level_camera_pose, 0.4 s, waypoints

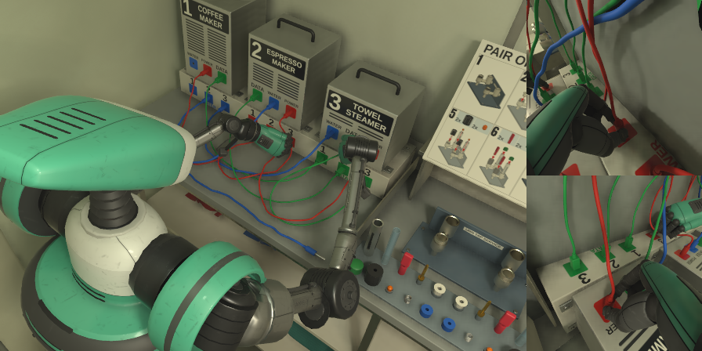R 317 839 930, 72 41 56, -69 55 47, 1, tips 17 36 124, 17 59 126, 6 45 63, -11 43 56, -22 41 51. L 108 941 1087, 55 42 72, -68 -27 68, 1, tips 21 -36 124, 16 -59 126, 6 -45 63, -10 -43 56, -22 -42 51. Base. Camera 983, 3 71 71, 100 -4 0
R579710483572541556431555547001t500500500i500500500m500500500r500500500l500500500 L527735522555542572432473568001t500500500i500500500m500500500r500500500l500500500 B500500500

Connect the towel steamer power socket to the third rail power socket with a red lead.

R579709482572541557431555547000t502525490i504473488l500501499 L526735521555541572432473568000t497472488i506531485
